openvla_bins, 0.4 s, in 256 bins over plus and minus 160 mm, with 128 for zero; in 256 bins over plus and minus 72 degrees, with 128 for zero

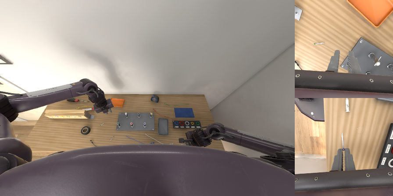R 274 310 668, 0 53 85, -14 -84 53, 4. L -288 104 729, 0 54 84, 90 -36 23, 19. Base. Head 0 57. Camera 786, 0 -54 -84

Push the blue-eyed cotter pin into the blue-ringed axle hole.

73 99 108 128 156 171 0 128 128 128 128 128 128 45 128 128 128 128 128
